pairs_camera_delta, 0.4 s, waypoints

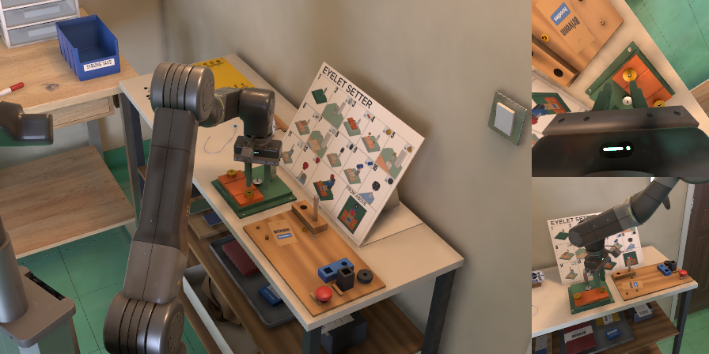R -20 14 1781, -1 81 59, -98 -13 15, 33. Base. Camera 1136, 0 -81 -59

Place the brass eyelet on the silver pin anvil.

position x=+19 y=+14 z=-16 rotation rx=+0.4 ry=-20.6 rz=-15.5 | base forward=+0 left=+0 turn_left=+0.0
